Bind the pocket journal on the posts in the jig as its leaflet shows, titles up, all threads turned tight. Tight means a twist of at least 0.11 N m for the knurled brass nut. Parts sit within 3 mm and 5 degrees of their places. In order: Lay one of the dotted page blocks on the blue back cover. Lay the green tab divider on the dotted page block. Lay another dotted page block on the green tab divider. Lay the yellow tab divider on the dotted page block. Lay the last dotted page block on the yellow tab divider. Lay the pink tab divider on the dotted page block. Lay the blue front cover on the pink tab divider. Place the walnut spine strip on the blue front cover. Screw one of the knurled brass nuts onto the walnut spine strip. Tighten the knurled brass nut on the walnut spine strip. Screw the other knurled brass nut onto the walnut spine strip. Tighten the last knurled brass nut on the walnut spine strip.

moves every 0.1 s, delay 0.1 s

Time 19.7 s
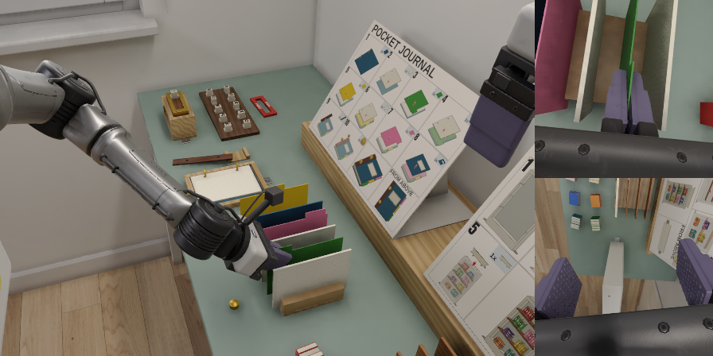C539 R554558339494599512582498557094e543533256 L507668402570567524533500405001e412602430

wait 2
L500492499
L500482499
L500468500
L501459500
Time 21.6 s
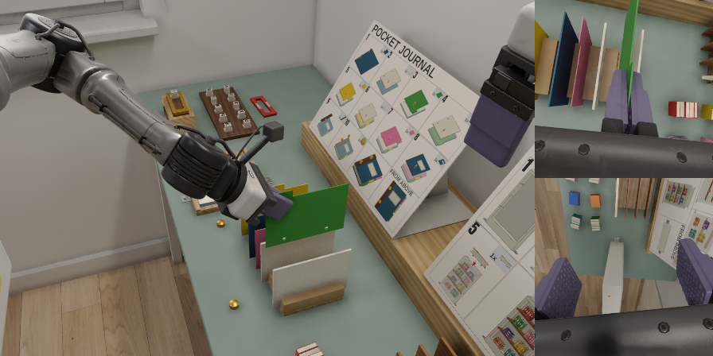C539 R554558339494599512582498557094e543533256 L505634404569567527533505406001e409581439

L479496530518500506500
L477503531519500507500
L477503532519500507500
L478502532519500507500
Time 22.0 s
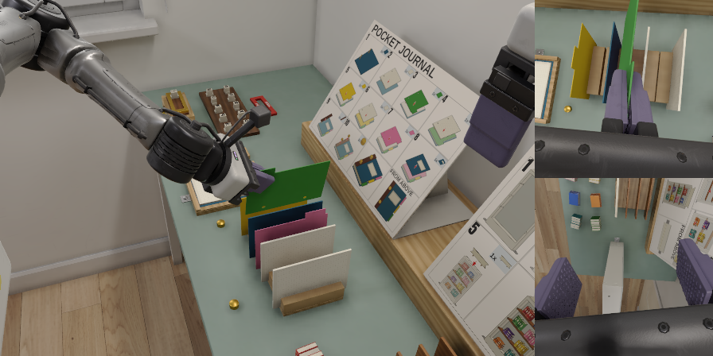C539 R554558339494599512582498557094e543533256 L496632416564564544531531410001e404574441

L477502531519500507500
L477503531520500506500
L478504531520500506500
L479508532519500507500
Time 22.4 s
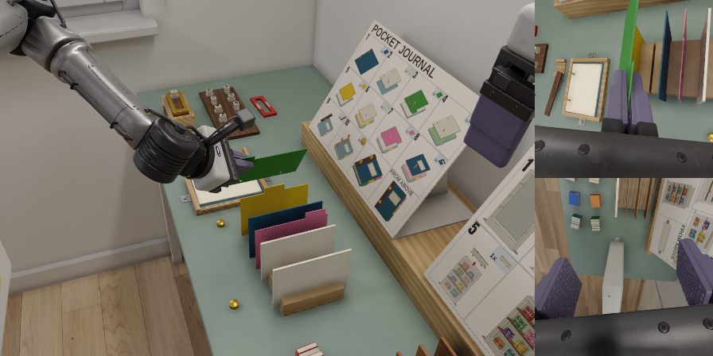C539 R554558339494599512582498557094e543533256 L487633429558555560526557422001e400568441

L479513533519500507500
L480523535519500507500
L481531536519499506500
L483538536519499506500
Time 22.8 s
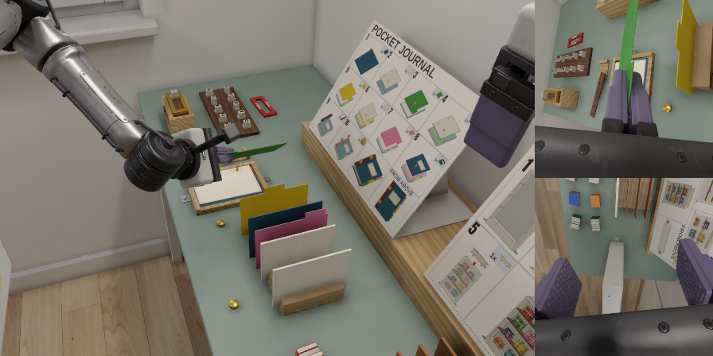C539 R554558339494599512582498557094e543533256 L479640443554542573519578441001e399570440

L484541535518500506500
L485543535518500507500
L485543535518500506500
L486543533516500506500
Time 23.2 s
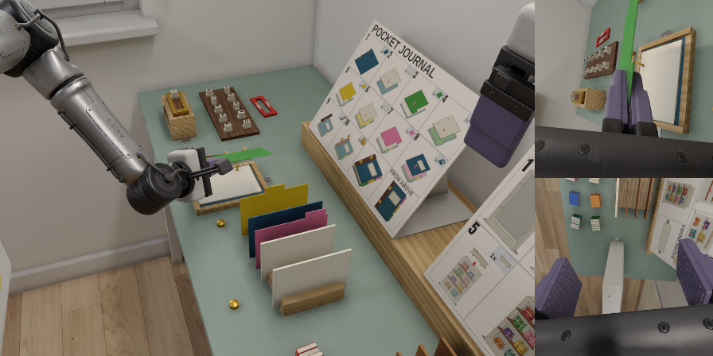C539 R554558339494599512582498557094e543533256 L472657458551526582512592464001e401583437

L487540529514500505500
L491533520509499503500
L495525511504499501500
L499514505
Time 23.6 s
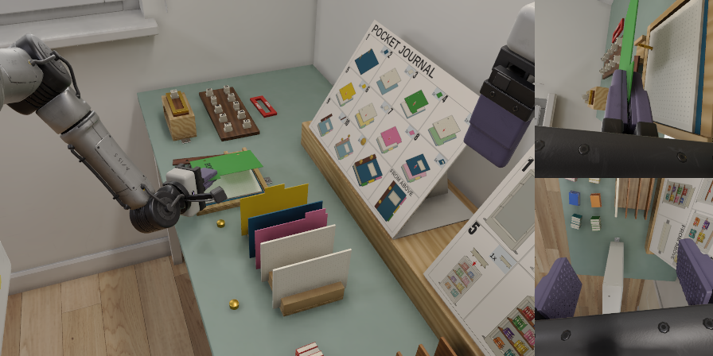C539 R554558339494599512582498557094e543533256 L468672468549514586507598480001e404596433

hold
hold
hold
hold
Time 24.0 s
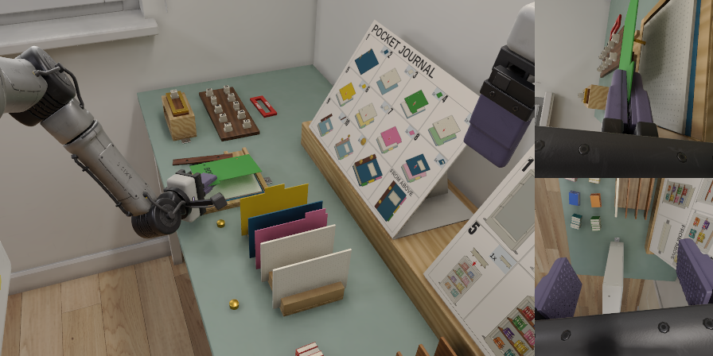C539 R554558339494599512582498557094e543533256 L467674469549514586507598480001e404597432

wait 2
L500501500
L500503499
L500505499
L500506499
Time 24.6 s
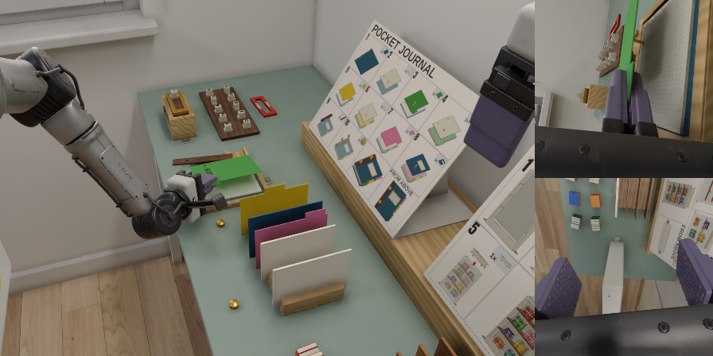C539 R554558339494599512582498557094e543533256 L468675469549514586507598480001e405598432

L500505500
L500505500
L500505500
L500506500
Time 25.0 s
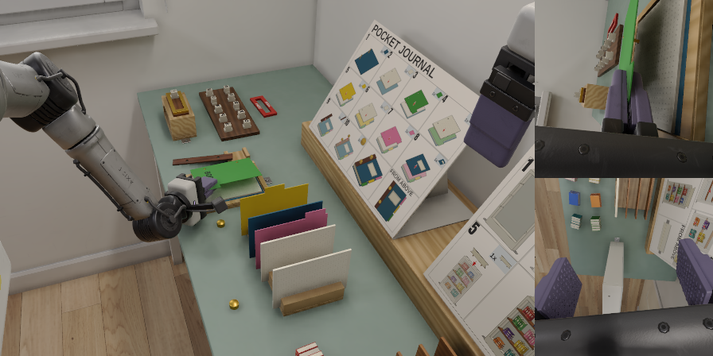C539 R554558339494599512582498557094e543533256 L468677469549514586507598480001e405599431

L500506500
L500505500
L500504500
hold
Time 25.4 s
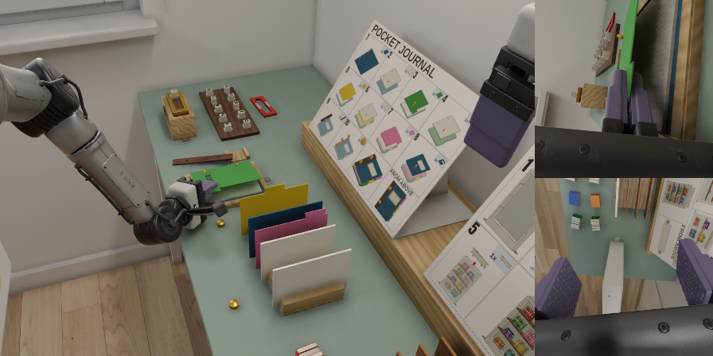C539 R554558339494599512582498557094e543533256 L468679469549514586507598480001e406601430

hold
hold
L500500500500500500521
hold
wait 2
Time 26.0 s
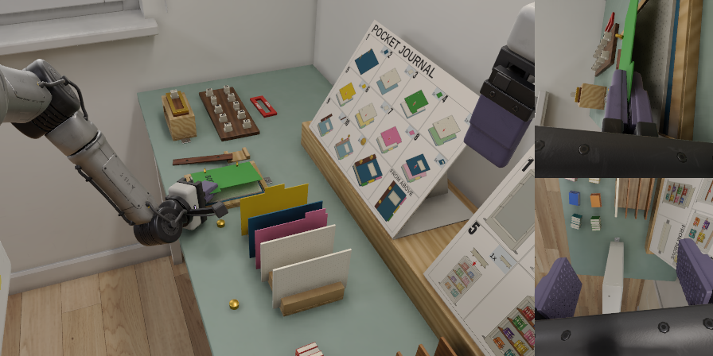C539 R554558339494599512582498557094e543533256 L468679469549514586507598480009e406601430

hold
hold
L497500496
L493500488e499497501
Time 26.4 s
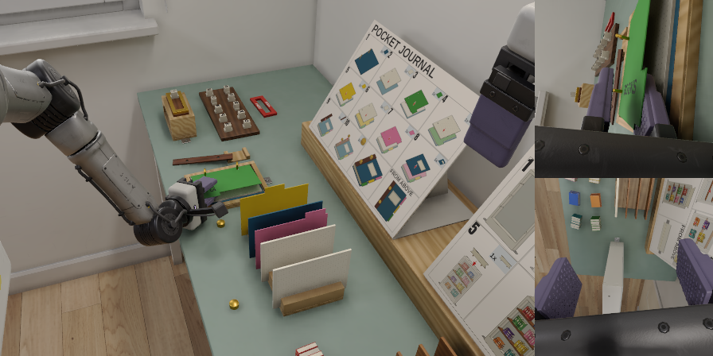C539 R554558339494599512582498557094e543533256 L467679468549514586507598480022e406601430

L488500480
L486500475
L487496474498500499500
L492488473493500498500
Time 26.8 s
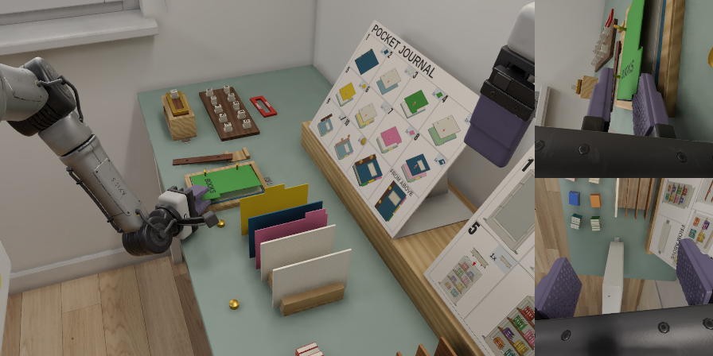C539 R554558339494599512582498557094e543533256 L462679459549515586507598479022e403600430

L499481476488500496500
L505478478485500495500
L511480478483500494500
L515485477482500493500
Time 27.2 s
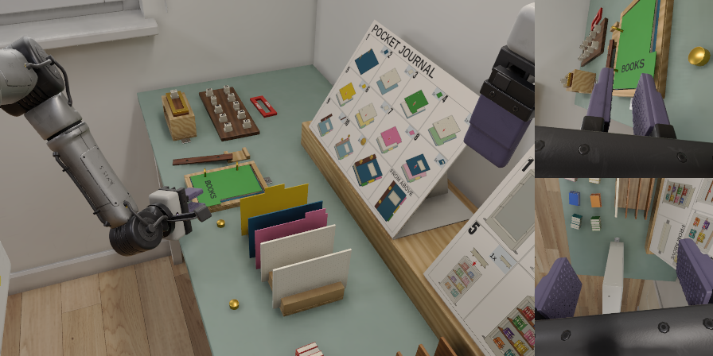C539 R554558339494599512582498557094e543533256 L463671449550528582513591460022e400591434

L517490476482500493500
L517493476482501493500
L518494475481501494500
L518493476482500494500
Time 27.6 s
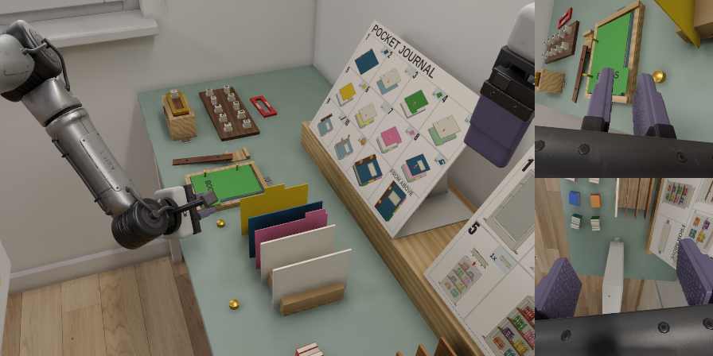C539 R554558339494599512582498557094e543533256 L470668439554544572521576438022e400586436

L519494475482500494500
L518494474482500494500
L518494474481500493500
L518493475481500493500
